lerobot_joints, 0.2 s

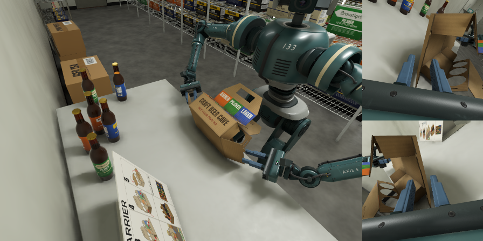R joints 27 82 -76 114 25 34 -137, 360 -213 896, 48 86 -15, 81 -51 -30, 29. L joints 29 79 -74 111 15 34 -128, 374 202 893, 43 -89 -17, -84 -46 29, 29. Torso joints 403. Base. Camera 855 501 1507, -39 -65 -65, -86 51 1
{"right_j1.pos": 27.5, "right_j2.pos": 82.3, "right_j3.pos": -76.4, "right_j4.pos": 114.3, "right_j5.pos": 24.8, "right_j6.pos": 34.2, "right_j7.pos": -137.3, "right_grip.pos": 26, "left_j1.pos": 28.9, "left_j2.pos": 78.7, "left_j3.pos": -74.0, "left_j4.pos": 111.3, "left_j5.pos": 15.0, "left_j6.pos": 33.6, "left_j7.pos": -127.8, "left_grip.pos": 26, "t1.pos": 402.9, "forward.pos": 0.0, "left.pos": 0.0, "turn_left.pos": 0.0}

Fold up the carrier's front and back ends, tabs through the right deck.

{"right_j1.pos": 32.7, "right_j2.pos": 79.9, "right_j3.pos": -80.9, "right_j4.pos": 114.2, "right_j5.pos": 26.3, "right_j6.pos": 31.9, "right_j7.pos": -138.4, "right_grip.pos": 22, "left_j1.pos": 33.3, "left_j2.pos": 76.5, "left_j3.pos": -77.9, "left_j4.pos": 111.8, "left_j5.pos": 16.3, "left_j6.pos": 30.8, "left_j7.pos": -128.8, "left_grip.pos": 22, "t1.pos": 402.0, "forward.pos": 0.0, "left.pos": -0.1, "turn_left.pos": 0.0}
